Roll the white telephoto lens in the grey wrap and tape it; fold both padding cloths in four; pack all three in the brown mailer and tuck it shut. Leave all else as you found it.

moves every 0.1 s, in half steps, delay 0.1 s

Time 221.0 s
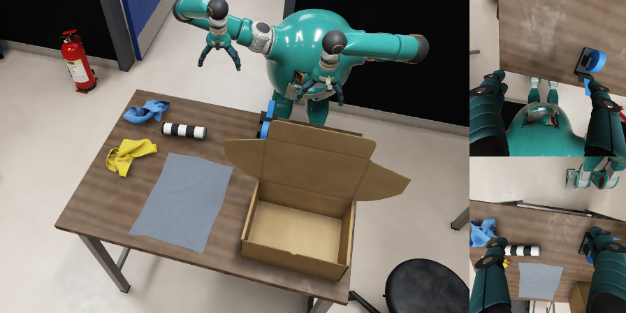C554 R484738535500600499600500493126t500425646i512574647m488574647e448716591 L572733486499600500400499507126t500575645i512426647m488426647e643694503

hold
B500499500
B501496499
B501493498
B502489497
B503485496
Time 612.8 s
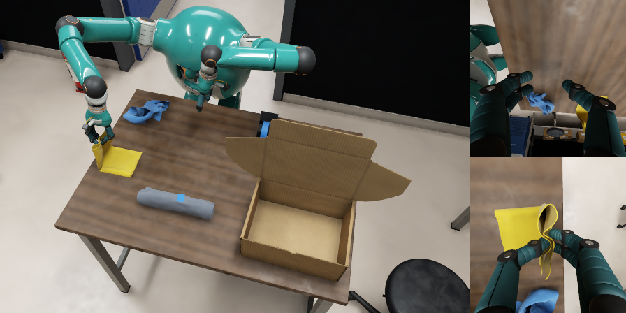C554 R377770466486597481404491526000t500496641i512510646m488509644e350706542 L468753500481598508474503403047t500532646i512469647m488469647e554704500

R508502497501500507500
R511502497503500508500
R513504496502500510500
R515506497503500511500
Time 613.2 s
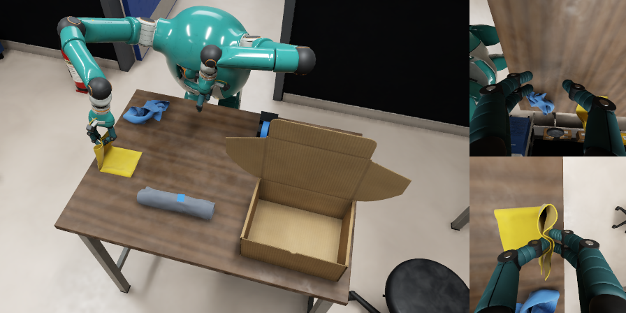C554 R378770465481597482404487526000t500496641i512510646m488509644e353705540 L468753500481598508474503403047t500532646i512469647m488469647e554704500

R515506497504500513500
R516506495504500513500
R518508496503500513500
R518510496503500513500
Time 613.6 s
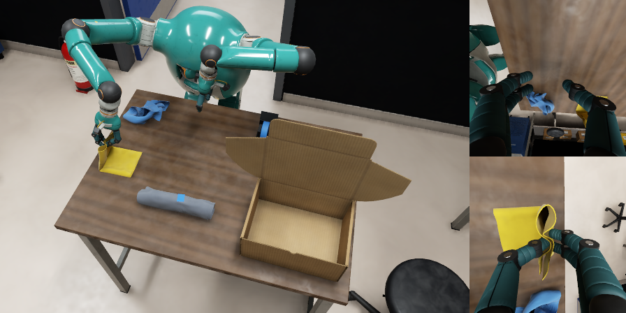C554 R382772465473595484406477526000t500496641i512510646m488509644e358705536 L468753500481598508474503403047t500532646i512469647m488469647e554704500

R518510496504500513500
R518510496504498513500
R516510495503500513500
R516510495503500513500
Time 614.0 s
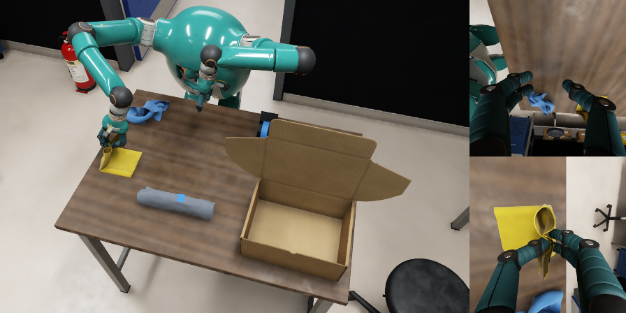C554 R385774464464592486409467524000t500496641i512510646m488509644e365705531 L468753500481598508474503403047t500532646i512469647m488469647e554704500

R518512496504500513500
R518514496504500513500
R515516497502500514500
R515516497502500514500
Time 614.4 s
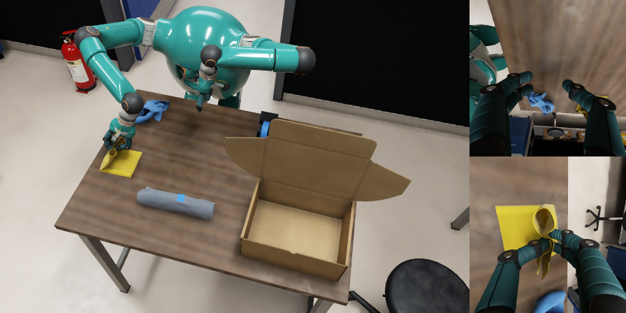C554 R389776463455588489412458524000t500496641i512510646m488509645e372706526 L468753500481598508474503403047t500532646i512469647m488469647e554704500

R518516496503500513500
R516518495503500513500
R515520497504500513500
R515520497504500513500m500484493
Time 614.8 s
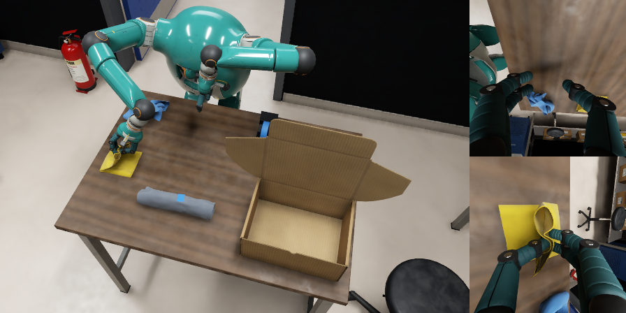C554 R392780462446584490417449523000t500496641i512510646m488509645e379708522 L468753500481598508474503403047t500532646i512469647m488469647e554704500

R515518497503500513500
R513518496503500511500
R511516497503500511500
R508514497503498508500
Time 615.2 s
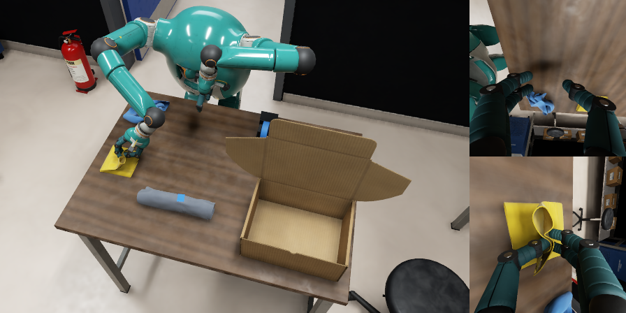C554 R395784461438578493422441522000t500496641i512510646m488509645e386711518 L468753500481598508474503403047t500532646i512469647m488469647e554704500

R507512499501498507500e522504493
R505508498502500505500
R505506498
hold
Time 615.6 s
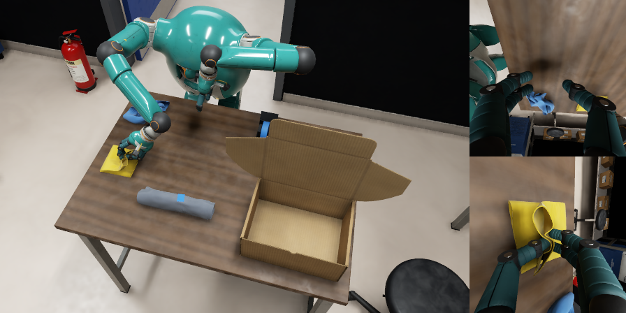C554 R397786461434575494426436520000t500496641i512510646m488509645e391713516 L468753500481598508474503403047t500532646i512469647m488469647e554704500

R500502500499500502500
hold
hold
hold
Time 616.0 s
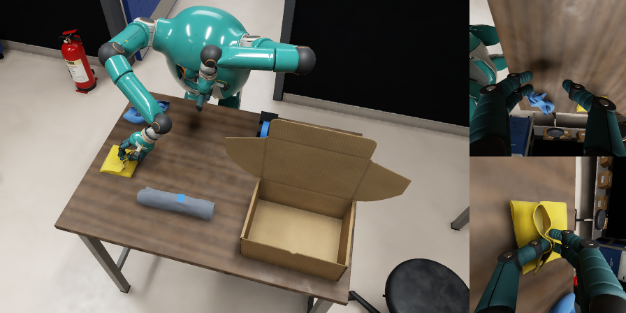C554 R397787461433574494426436520000t500496641i512510646m488509645e391714516 L468753500481598508474503403047t500532646i512469647m488469647e554704500

R503498499
R505498498
R508500497
R508502497
R505500498
